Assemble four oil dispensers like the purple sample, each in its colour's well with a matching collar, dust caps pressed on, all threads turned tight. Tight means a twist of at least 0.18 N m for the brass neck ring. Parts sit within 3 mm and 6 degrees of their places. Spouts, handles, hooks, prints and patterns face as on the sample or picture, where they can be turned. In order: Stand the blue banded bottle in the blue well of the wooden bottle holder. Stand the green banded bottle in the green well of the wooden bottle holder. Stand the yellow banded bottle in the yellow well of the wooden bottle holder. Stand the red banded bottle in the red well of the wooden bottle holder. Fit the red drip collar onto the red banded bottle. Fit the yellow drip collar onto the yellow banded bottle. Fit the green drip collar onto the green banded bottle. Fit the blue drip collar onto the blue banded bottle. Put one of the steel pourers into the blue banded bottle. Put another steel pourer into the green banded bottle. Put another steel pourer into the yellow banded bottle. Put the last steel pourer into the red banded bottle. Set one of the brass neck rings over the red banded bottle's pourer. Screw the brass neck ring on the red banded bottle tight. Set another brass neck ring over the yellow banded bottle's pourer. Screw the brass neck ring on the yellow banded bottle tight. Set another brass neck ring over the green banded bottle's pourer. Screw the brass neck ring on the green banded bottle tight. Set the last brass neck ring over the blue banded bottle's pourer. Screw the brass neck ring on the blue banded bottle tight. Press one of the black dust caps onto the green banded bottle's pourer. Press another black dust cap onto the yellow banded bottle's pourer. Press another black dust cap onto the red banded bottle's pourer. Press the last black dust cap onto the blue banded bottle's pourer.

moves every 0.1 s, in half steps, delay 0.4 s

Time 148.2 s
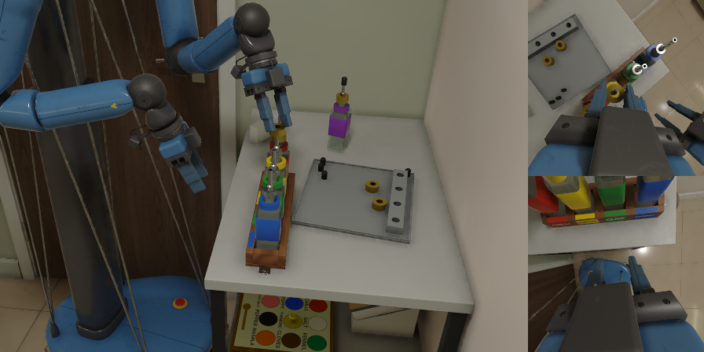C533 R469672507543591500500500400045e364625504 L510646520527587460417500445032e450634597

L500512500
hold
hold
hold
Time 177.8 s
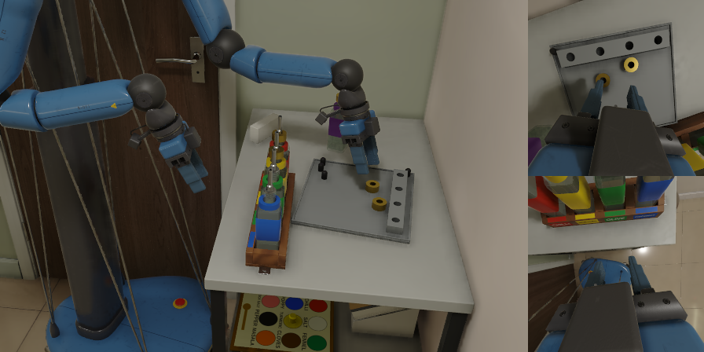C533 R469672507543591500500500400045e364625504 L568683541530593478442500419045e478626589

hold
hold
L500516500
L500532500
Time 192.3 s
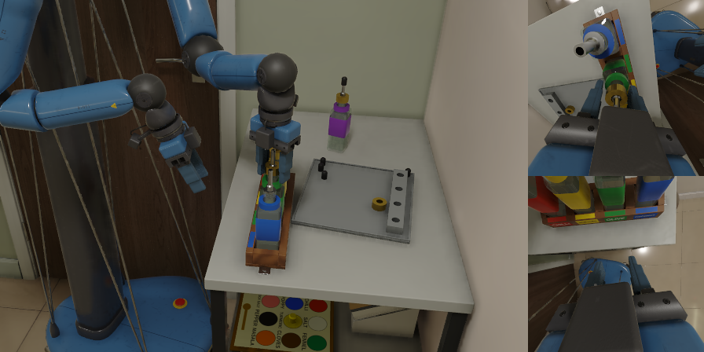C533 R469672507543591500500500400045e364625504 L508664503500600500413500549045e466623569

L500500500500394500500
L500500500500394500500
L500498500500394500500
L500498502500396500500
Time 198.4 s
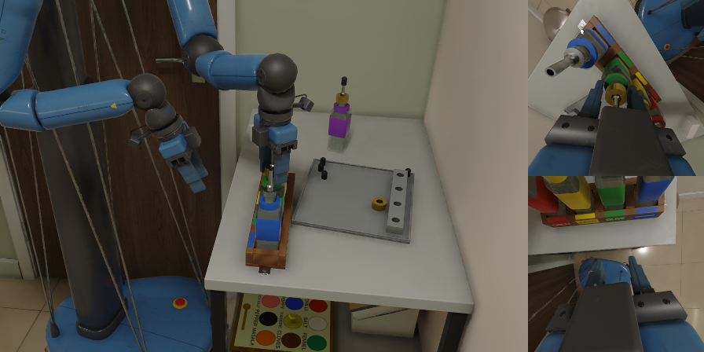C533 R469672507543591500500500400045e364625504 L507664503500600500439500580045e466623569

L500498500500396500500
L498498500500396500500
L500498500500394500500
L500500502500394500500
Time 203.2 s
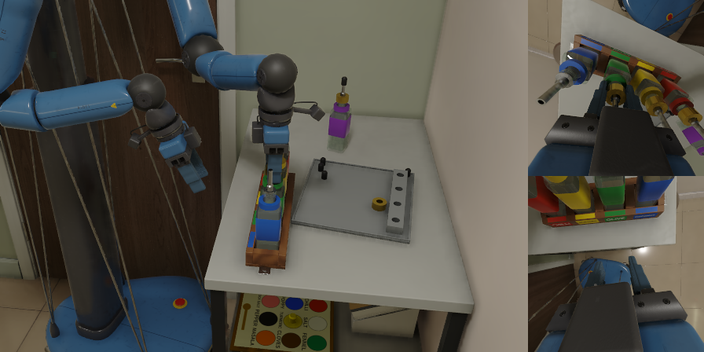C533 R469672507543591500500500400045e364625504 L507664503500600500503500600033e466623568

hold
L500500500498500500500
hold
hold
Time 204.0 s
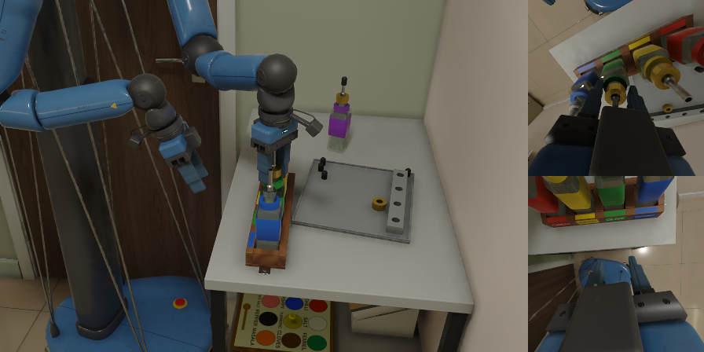C533 R469672507543591500500500400045e364625504 L507664503500600500565500576045e466623569

L500500500500394500500
L500500500500394500500
L500498500500396500500
L500498500500396500500
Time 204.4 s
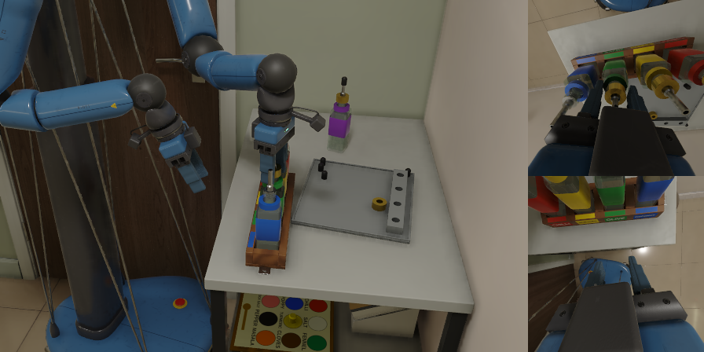C533 R469672507543591500500500400045e364625504 L507664503500600500536500593045e466623569

L500498500500394500500
L500500500500394500500
L500500500500394502500
L500498500500394502500
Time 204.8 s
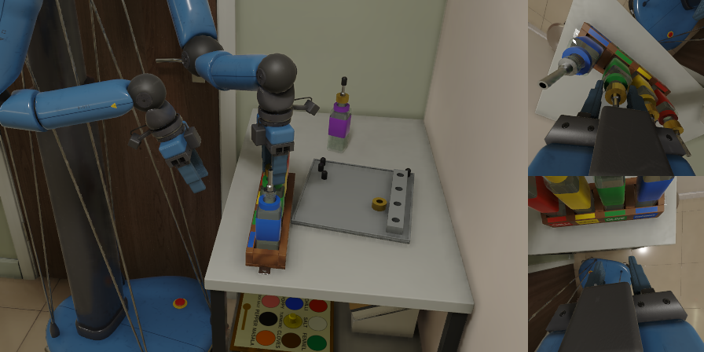C533 R469672507543591500500500400045e364625504 L507664503500600500457500590045e466623569

L500498500500396500500
L500500500500396500500
L498500502500394500500
L500498502500394500500
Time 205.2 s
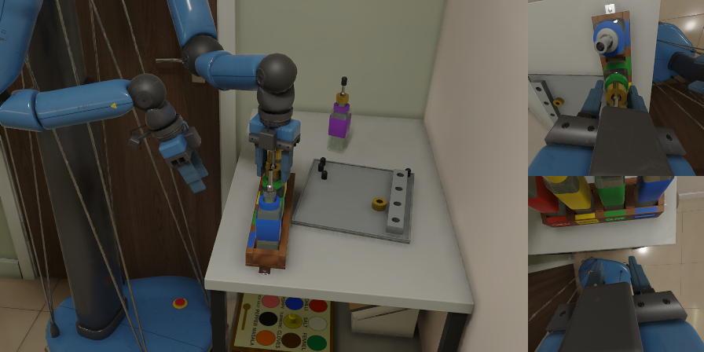C533 R469672507543591500500500400045e364625504 L507664503500600500405500531045e466623569

L500498500500394500500
L500500500500394500500
L500500500500396500500
L500500500500396500500
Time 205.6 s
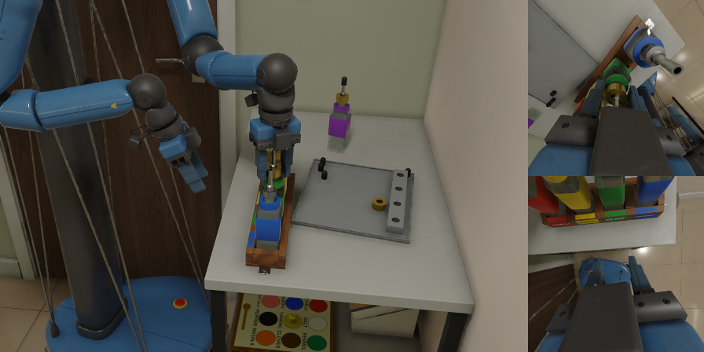C533 R469672507543591500500500400045e364625504 L507664503500600500412500452045e466623569

L500498500500394500500
L500498500500394500500
L500498500500394500500
L500500500500394500500
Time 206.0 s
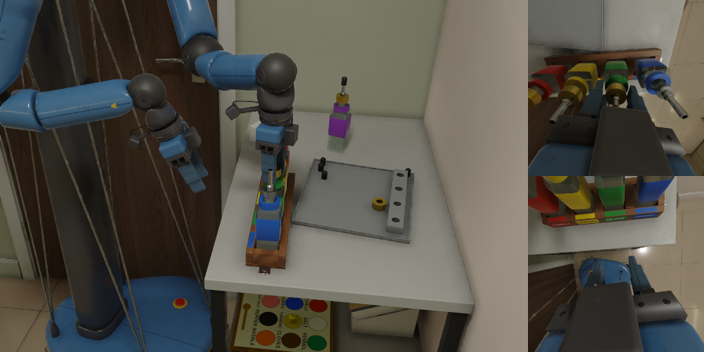C533 R469672507543591500500500400045e364625504 L507664503500600500474500403045e466623569

L500500500498396500500
L500500500498396500500
L500498500500394500476
L500498500500394500500
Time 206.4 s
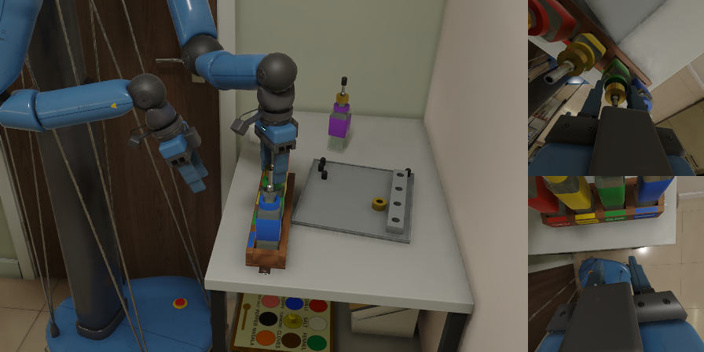C533 R469672507543591500500500400045e364625504 L507664503500600500553500415045e466623569

L498500500500402500500
L498500500500440500500
L500500500500488500500
L500500500500542500500
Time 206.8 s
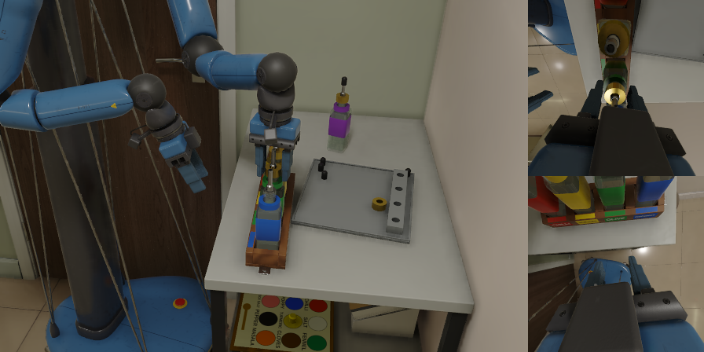C533 R469672507543591500500500400045e364625504 L508664503500600500598500480045e466623569

L500500502500582500500
L500500500500600500500
L500500500500604500500
L500500500500602500500
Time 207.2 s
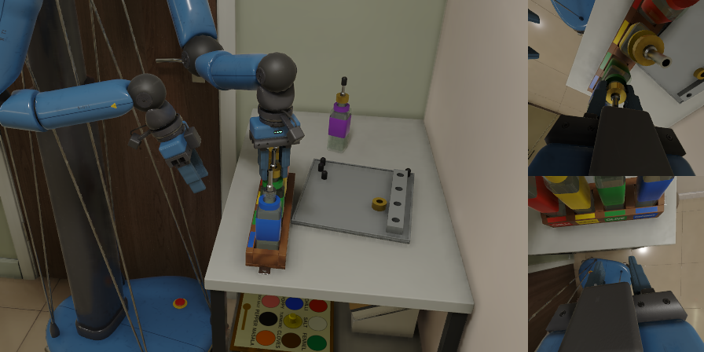C533 R469672507543591500500500400045e364625504 L507664503500600500597500524033e466623569

L500500500500602500500
L500500500500604500500
L500500500500604500500
L502500500500602500500
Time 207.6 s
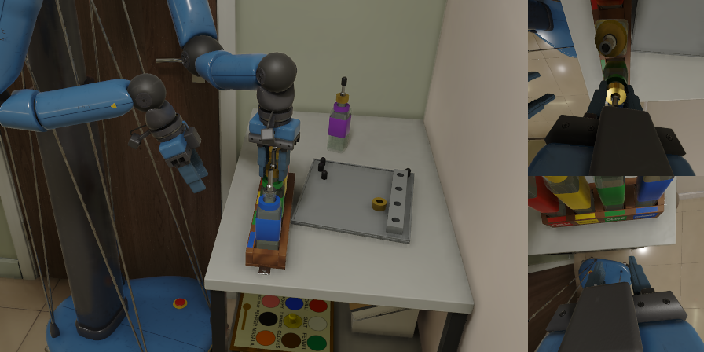C533 R469672507543591500500500400045e364625504 L507664503500600500589500455033e466623569

L502500500500602500500
L500500500500604498500
L500500500500604498500
L500500500500604500500
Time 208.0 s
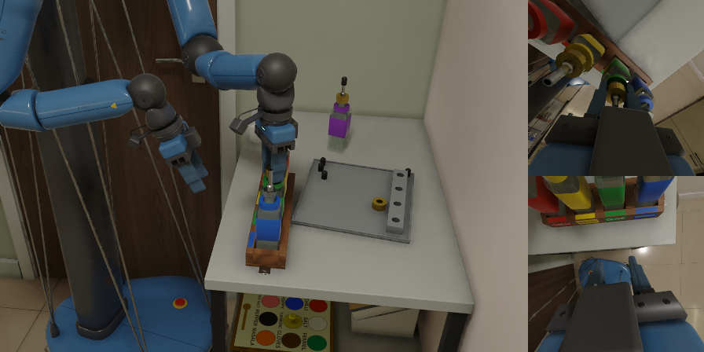C533 R469672507543591500500500400045e364625504 L507664503500600500531500405033e466623569

L500500502500604500500
L500500502500606500500
L500500502502598500500
L500500502502562500500
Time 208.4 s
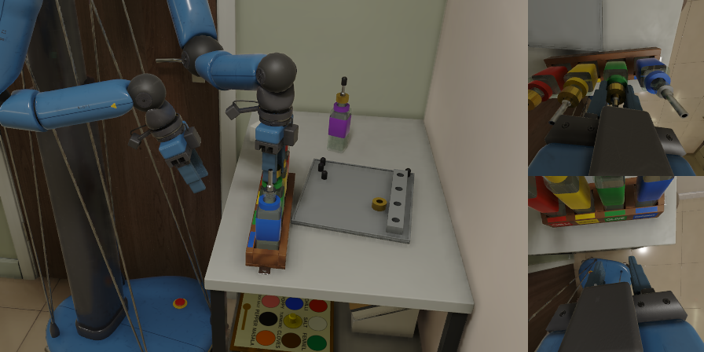C533 R469672507543591500500500400045e364625504 L507664503500600500454500411033e466623569

hold
hold
hold
L500500500498502500512
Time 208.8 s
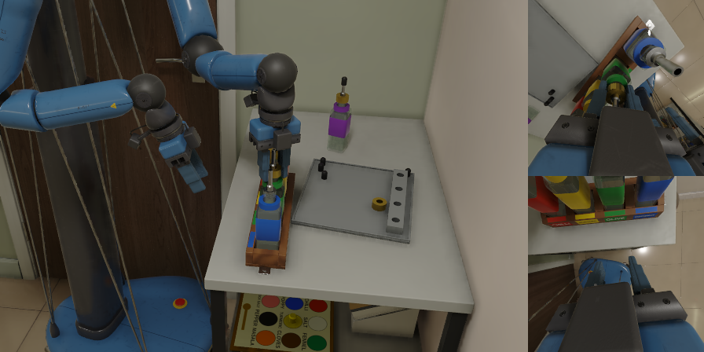C533 R469672507543590500499500400045e364625504 L507664503500600500405500467034e466623569

hold
hold
hold
hold
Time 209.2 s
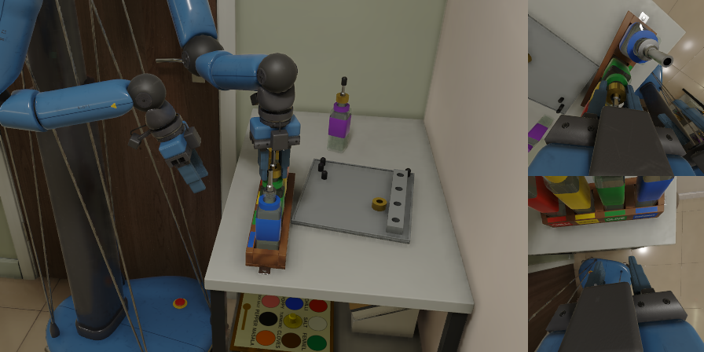C533 R469672507543591500500500400045e364625504 L507664503499600500403500476033e466623569

hold
hold
hold
hold
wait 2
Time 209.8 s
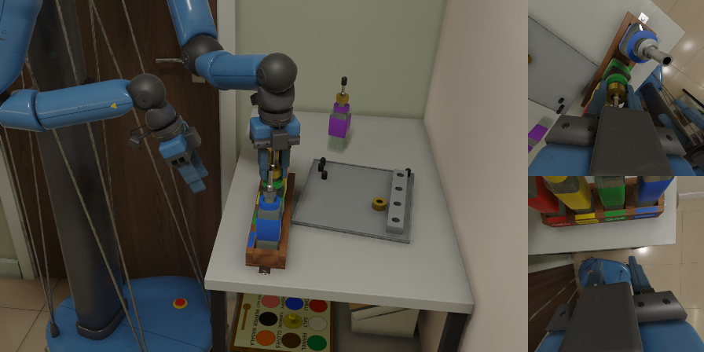C533 R469672507543591500500500400045e364625504 L507664503500600500403500476040e466623569

hold
L500498500500462500500
L500498500502424500500
L500500500502412500500
L504500499500416498500
L520494487497444495500
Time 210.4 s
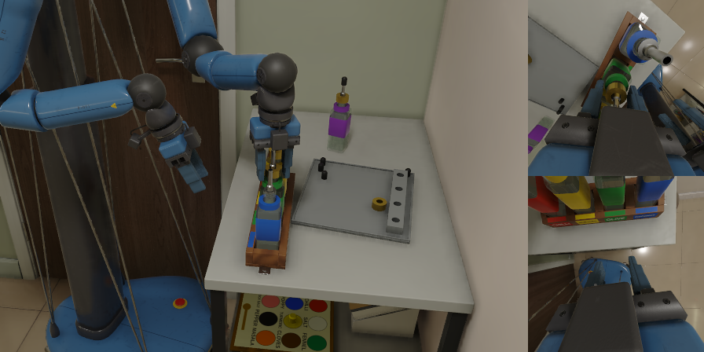C533 R469672507543591500500500400045e364625504 L507664503500600499404499473045e466623569

L540490473495476493500
L560502472493488491500
L576516476491490489500
L587528498492490487500
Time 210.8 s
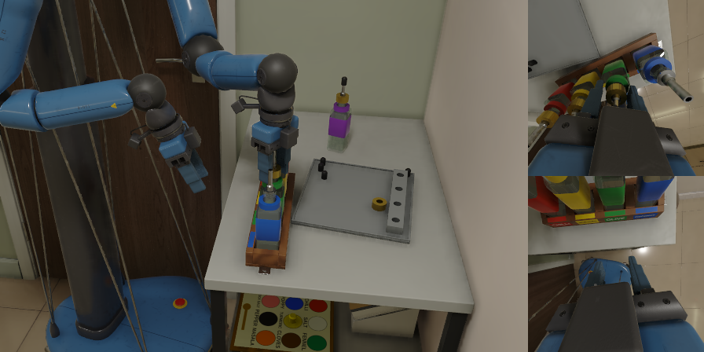C533 R469672507543591500500500400045e364625504 L508664502501600500438500422045e466623568

L594534523492488487500
L593536541490488484500
L590536551490488482500
L587536555492486485500
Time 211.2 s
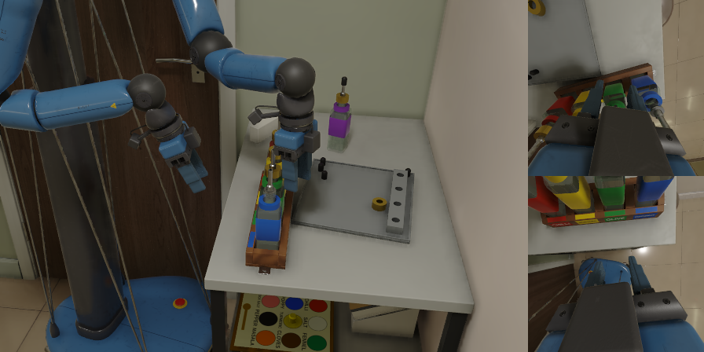C533 R469672507543591500499500400045e364625504 L523665497508600495447500415045e471619564

L587536557492486485500
L585538558492488483500
L583540558494488483500
L579542556494486483500
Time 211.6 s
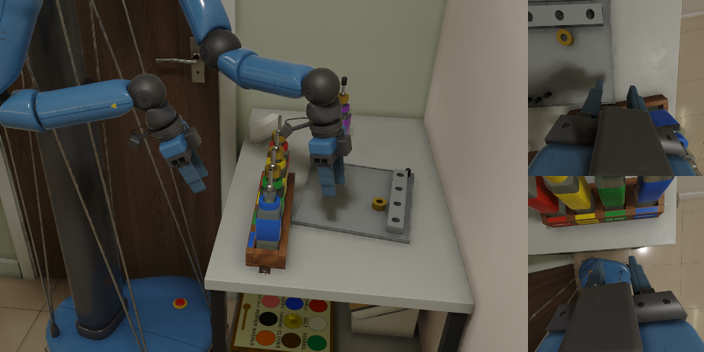C533 R469672507543591500500500400045e364625504 L543674506520597490456500410045e476619569

L573544553494488483500
L553540540498492488500
L531534523499494494500
L515520510499498496500
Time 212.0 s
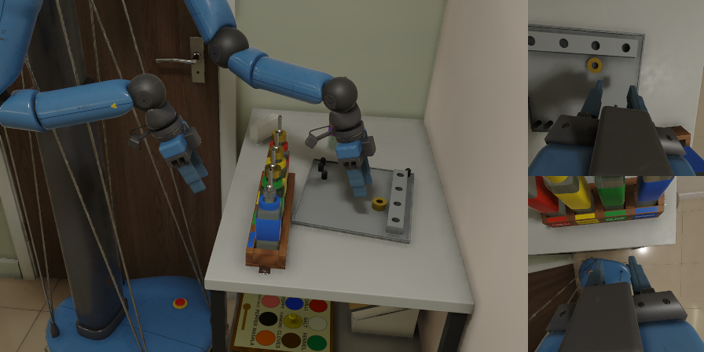C533 R469672507543591500500500400045e364625504 L562682519532594488465500406045e480620575

hold
hold
hold
L498518500
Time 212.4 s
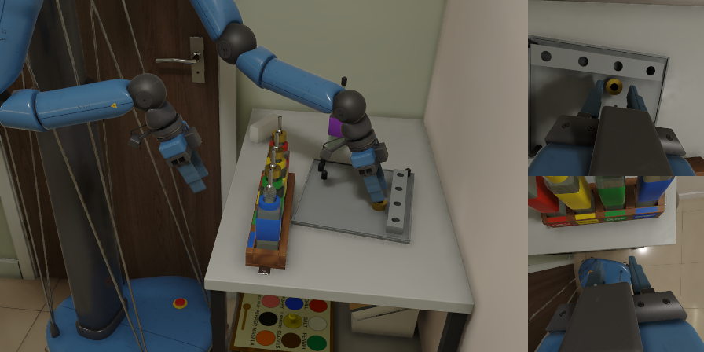C533 R469672507542591500499500400045e364625504 L572691526540591488471500404045e485618577

L500534500
L500530500
L500520500
hold
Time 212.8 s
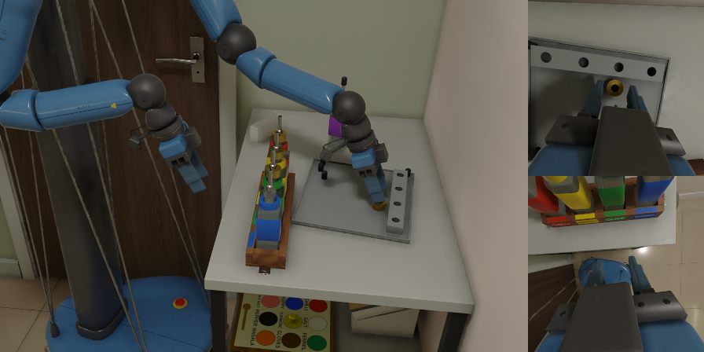C533 R469672507543591500500500400045e364625504 L573691526541591487471500404045e485618577

hold
L498500502500498500476
hold
L500500500
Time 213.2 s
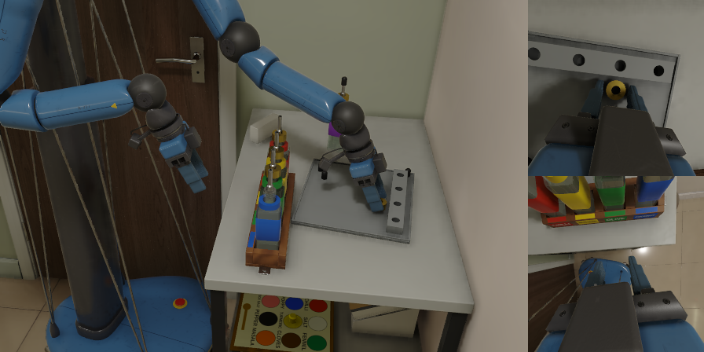C533 R469672507542591500500500400045e364625504 L573697526540591488471500404045e487617576

hold
hold
hold
hold
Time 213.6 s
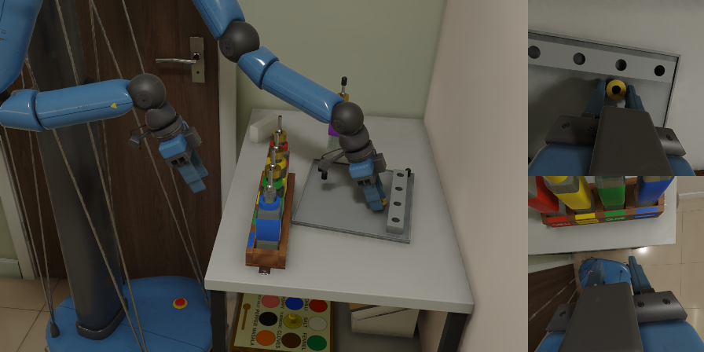C533 R469672507543591500500500400045e364625504 L572697526541591488471500404034e487617576

hold
L495480495500506500500
L484458488500512500500
L463444477500520500500
L444440466500530500500
L435438459500534500500
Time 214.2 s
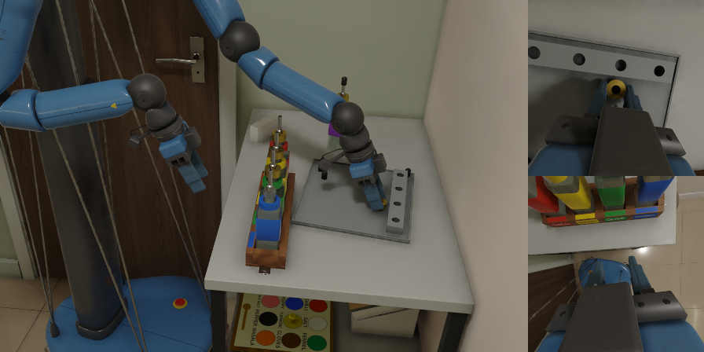C533 R469672507543591500500500400045e364625504 L572697526540591488471500404033e487616576

L432438454500536500500
L432440454500536500500
L432442454500536502500
L431442456500536502500
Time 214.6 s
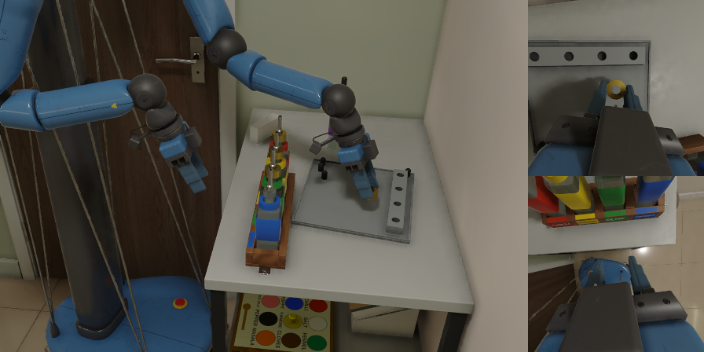C533 R469672507542591500500500400045e364625504 L563684520538591480454500411033e479622579

L431442456500534500500
L430442456500534500500
L430442454500532502500
L430442454500518502500
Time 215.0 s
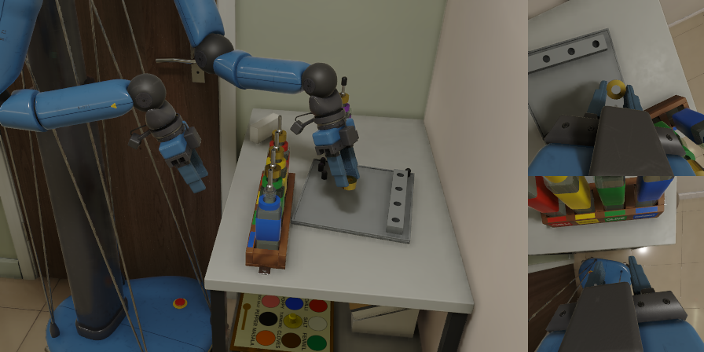C533 R469672507542591500500500400045e364625504 L548671510531591471431500427033e471626581

L430442454500506500500
L428444453
L426446453
L426452453
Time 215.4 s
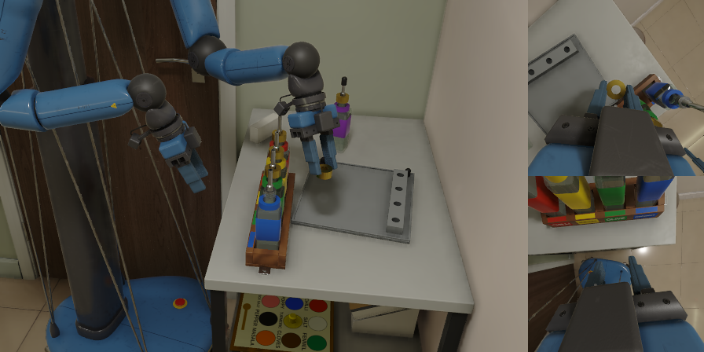C533 R469672507543591500500500400045e364625504 L532658500523591464416500445033e468627579

L430462456
L448486468
L467506479
L485510490
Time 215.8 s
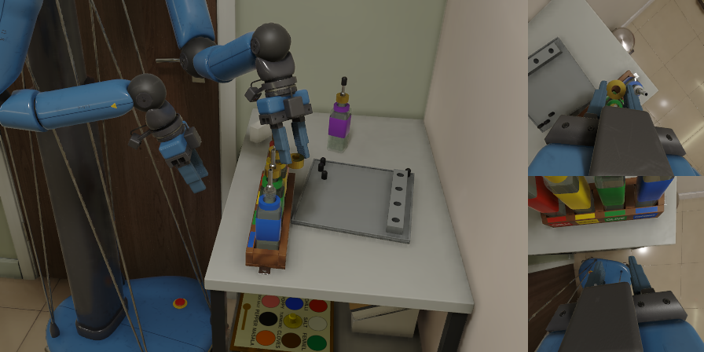C533 R469672507542591500500500400045e364625504 L516646490523591464416500446033e464626573

hold
hold
hold
L500510502
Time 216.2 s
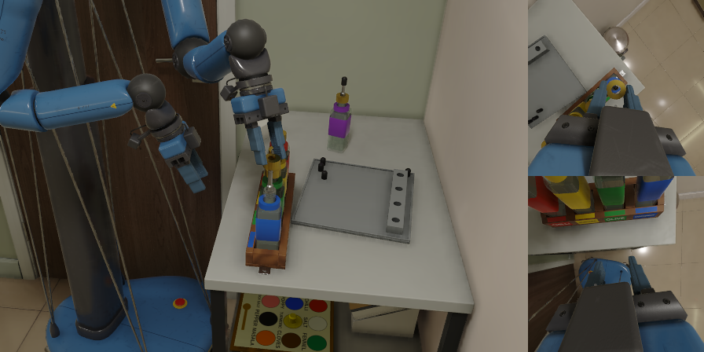C533 R469672507543590500500500400045e364625504 L505643483523591464416500446033e460625569

L498522502
L498534502
L500540502
L500538500
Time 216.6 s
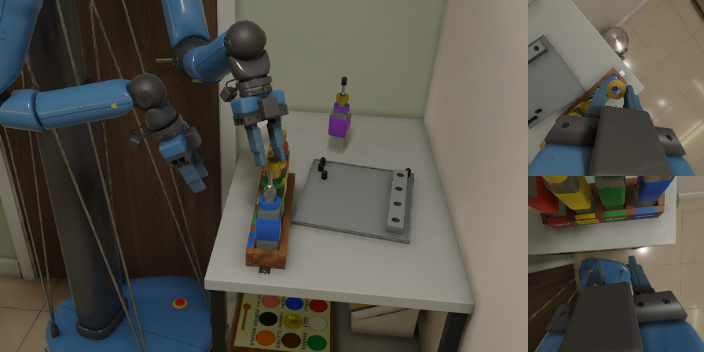C533 R469672507542591500500500400045e364625504 L506644483523591464416500446033e460625569

L500530500
L500522500
L500512500
hold
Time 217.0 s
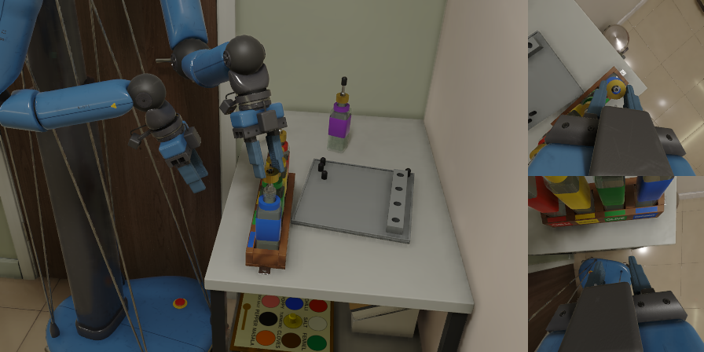C533 R469672507543591500500500400045e364625504 L505652483523591464416500446033e459626571

hold
hold
L500502500
L500506500
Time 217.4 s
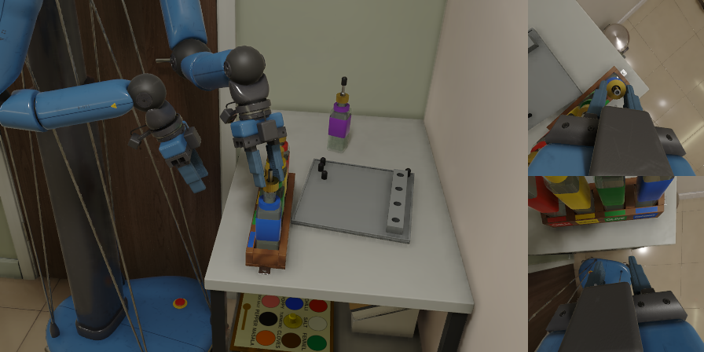C533 R469672507543591500500500400045e364625504 L505656483523591464416500446033e458627573

L500508502
L500508502
L500508500
L500508500
hold
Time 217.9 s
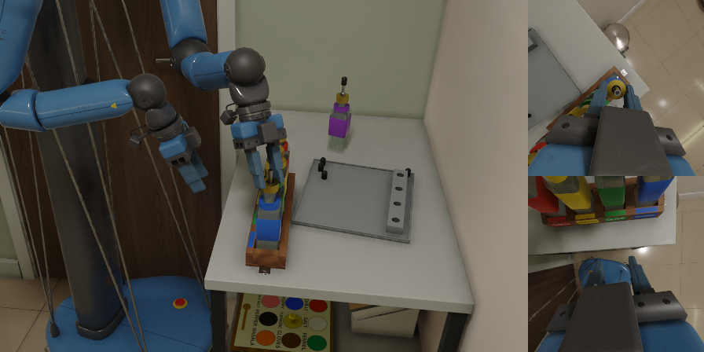C533 R469672507543591500500500400045e364625504 L505657483523591464416500446033e458627573

hold
L500504500502500500512
hold
hold
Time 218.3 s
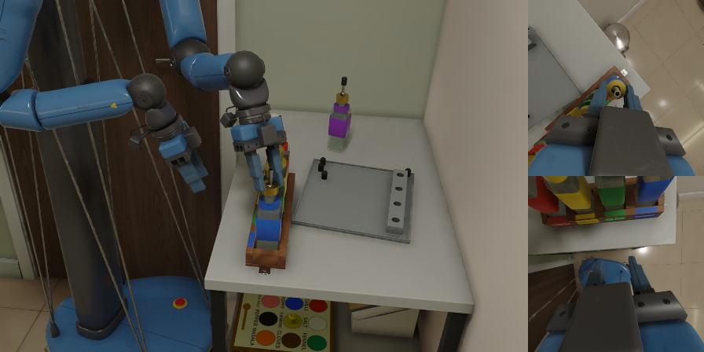C533 R469672507543590500500500400045e364625504 L505658484523590464416500446033e458627573

hold
hold
hold
L500502500503494505500
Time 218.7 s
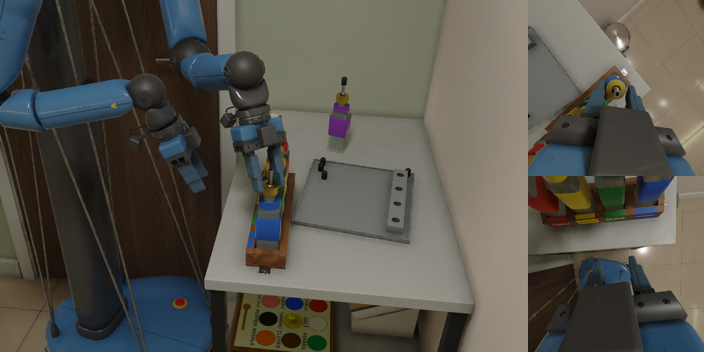C533 R469672507543591500500500400045e364625504 L505659484523591465416500446045e458627573

L500506500515484510500
L500510500520478515500
L500512500522476517500
L502510500522476519500
L500508500521476521500
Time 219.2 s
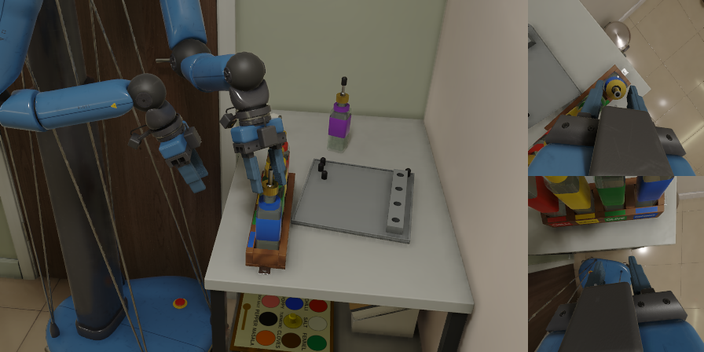C533 R469672507543591500500500400045e364625504 L505659484522591466417500445045e458627573

L500508502519476521500
L498508500517476521500
L498508500512458518500
L500504500505426509500
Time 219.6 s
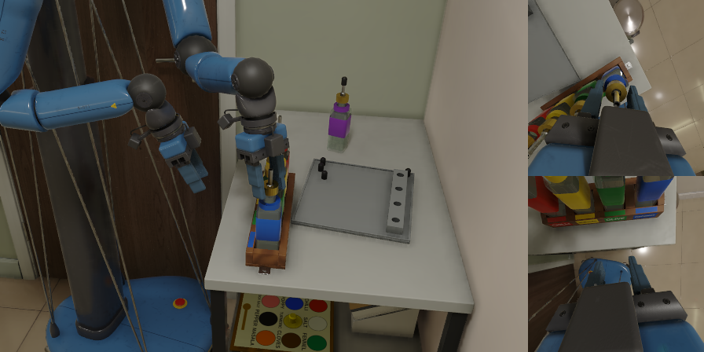C533 R469672507543591500499500400045e364625504 L505662483514598485428500431045e463621563

L500500500502404502500
L500498500500398500500
L498498502500398500500
L500500502500398500500
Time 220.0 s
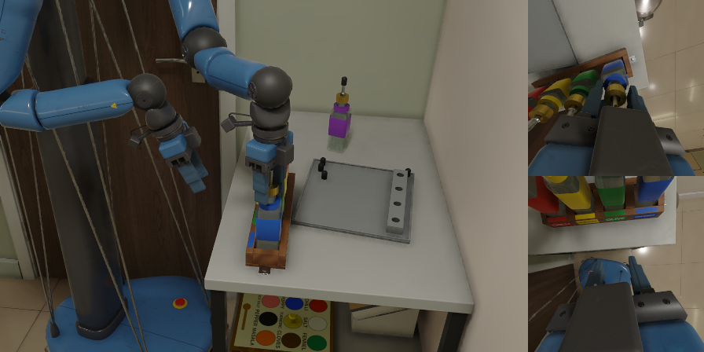C533 R469672507543591500499500400045e364625504 L505664483501600499447500415045e468613555

L500500500500396500500
L500500498500396500500
L500500500500398498500
L500500500500398498500
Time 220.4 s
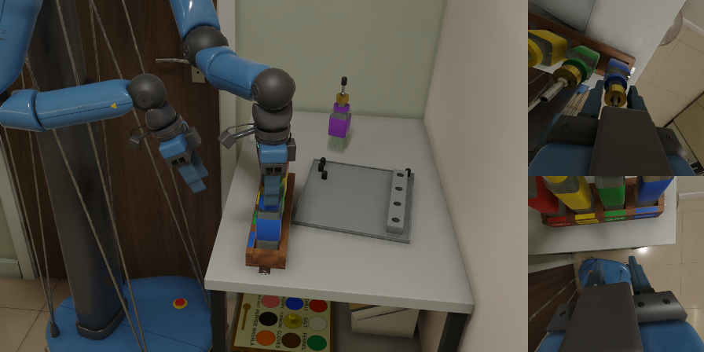C533 R469672507543591500500500400045e364625504 L505664484500600500520500402045e469613554

L500498500500398500500
L500498500498398500500
L500500502498420500500
L500500502500464500500
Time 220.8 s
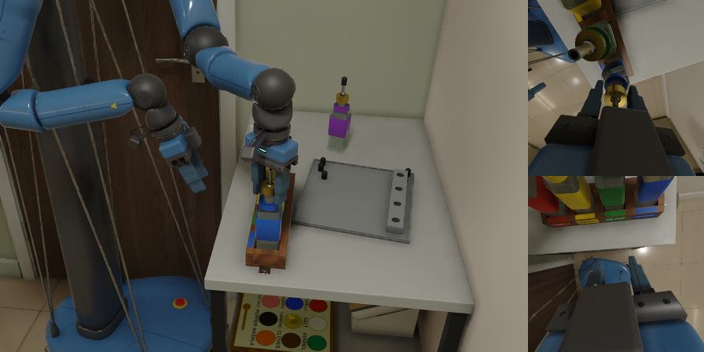C533 R469672507542591500500500400045e364625504 L505664483500600500584500445045e469613554

L500498500500492500500
hold
L500500500500500500476
L500500500
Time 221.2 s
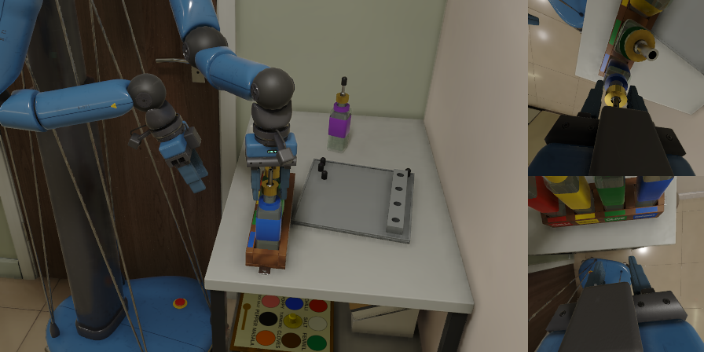C533 R469672507543591500500500400045e364625504 L505664484500600500599500514045e469613554

hold
hold
hold
hold
hold
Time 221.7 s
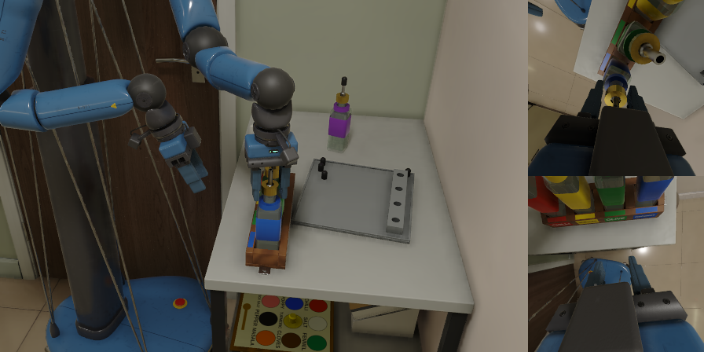C533 R469672507543591500500500400045e364625504 L505664484500600500598500518045e469613554

hold
L500500500500524500500
L500500500500568500500
L500500500500596500500
L500500500500604500500
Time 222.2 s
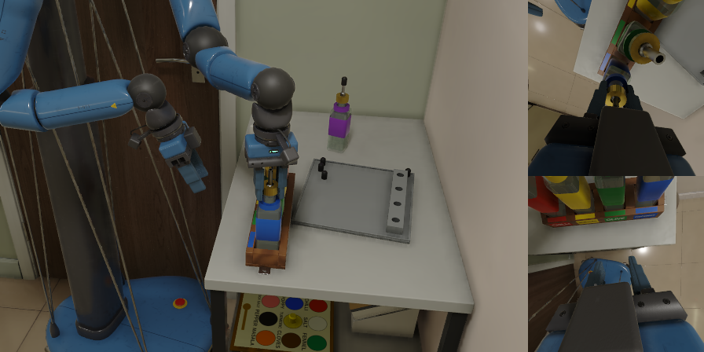C533 R469672507543591500500500400045e364625504 L505664484500600500598500518033e469613554

L500500500500606500500
L500500500500606500500
L500500500500606500500
L500500500500606500500
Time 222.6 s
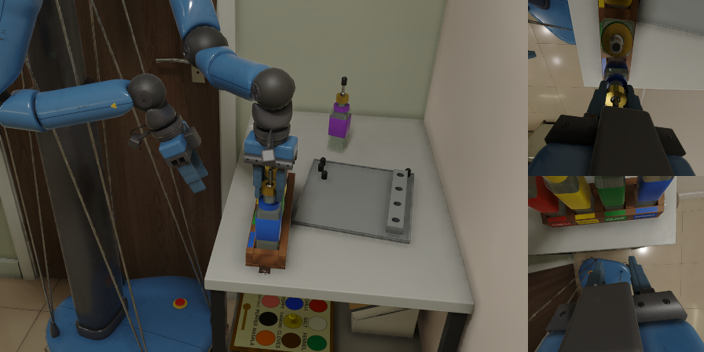C533 R469672507543591500500500400045e364625504 L505664484500600500594500465033e469613554

L500500500500604500500
L500500500500604500500
L500500500500606500500
L500500500500606500500
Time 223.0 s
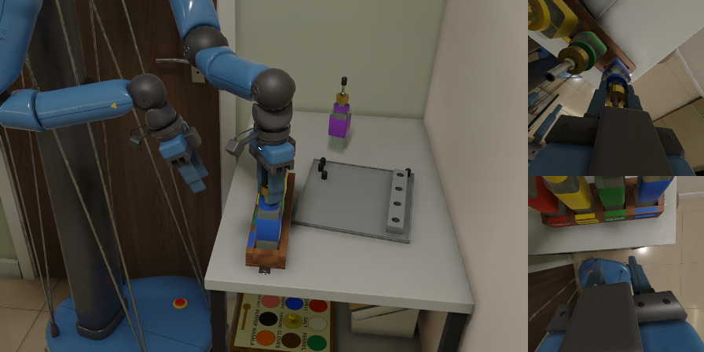C533 R469672507543591500500500400045e364625504 L505664483500600500538500408033e469613554

L500500500500606500500
L500500500500606500500
L500500500500606500500
L500500502500606500500
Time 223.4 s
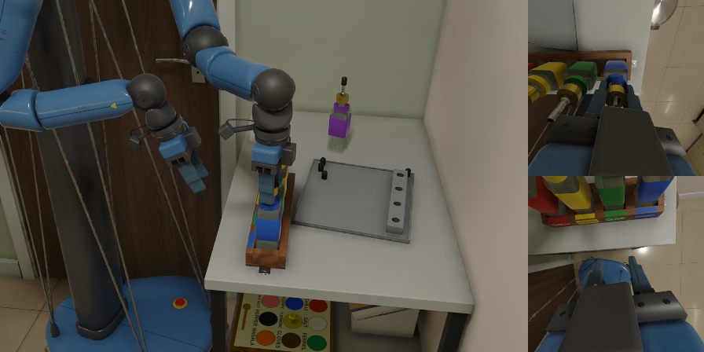C533 R469672507543591500500500400045e364625504 L505664483500600500460500409033e469613554

L500500502500606500500
L500500500500604500500
L500500500500604500500
L500500500500606500500
